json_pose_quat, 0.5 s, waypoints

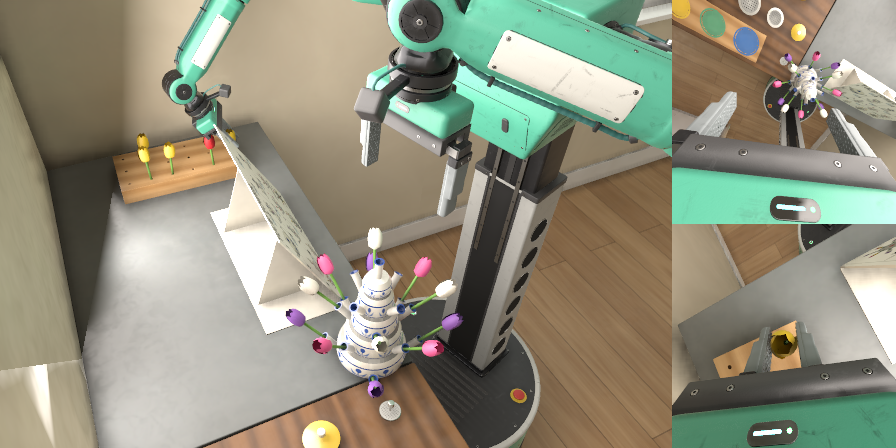R 269 -627 912, -47 27 -84, 57 82 -6, 28. L 541 178 1419, 1 -1 -100, 0 -100 1, 110. Base. Camera 980 517 1862, -50 -52 -69, -73 68 2
{"right": {"position": [0.269, -0.627, 0.912], "rotation": [0.280, -0.297, -0.911, -0.059], "gripper": 0.028}, "left": {"position": [0.541, 0.178, 1.419], "rotation": [0.003, 1.000, 0.000, 0.003], "gripper": 0.110}, "base": [0.000, 0.000, 0.000]}

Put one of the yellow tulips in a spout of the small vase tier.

{"right": {"position": [0.270, -0.627, 0.931], "rotation": [0.282, -0.297, -0.911, -0.059], "gripper": 0.026}}
